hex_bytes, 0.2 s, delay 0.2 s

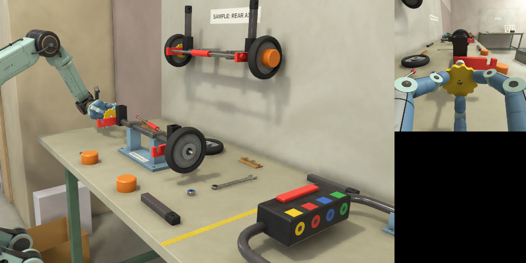R -355 321 1455, 60 1 -80, -69 50 -52, 41, tips 0 -27 146, 25 15 145, -26 15 145. Base. Camera 422, 1 25 97, 100 -2 0

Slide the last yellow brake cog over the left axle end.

8007FC807800800800D18800800800800800800800800800800800800
